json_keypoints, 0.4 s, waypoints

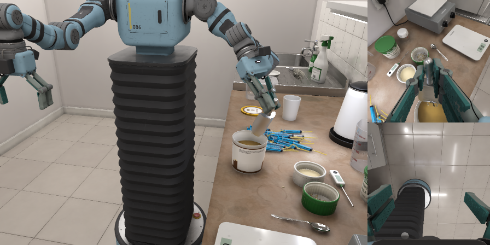R 552 -212 242, 0 0 -100, 0 -100 0, 120. L 416 453 249, 54 47 -70, 59 -81 -9, 14. Camera 1223 373 536, -89 -18 -41, -20 98 0
{"right": {"points": [552.7, -211.8, 361.6, 552.4, -141.9, 241.6, 552.5, -281.8, 241.7]}, "left": {"points": [351.7, 397.7, 333.2, 426.1, 439.8, 247.3, 406.2, 467.2, 250.3]}}

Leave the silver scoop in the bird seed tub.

{"right": {"points": [552.3, -211.7, 361.6, 552.1, -141.8, 241.5, 552.1, -281.8, 241.7]}, "left": {"points": [331.2, 378.7, 335.3, 402.1, 421.6, 247.9, 391.2, 438.6, 249.8]}}
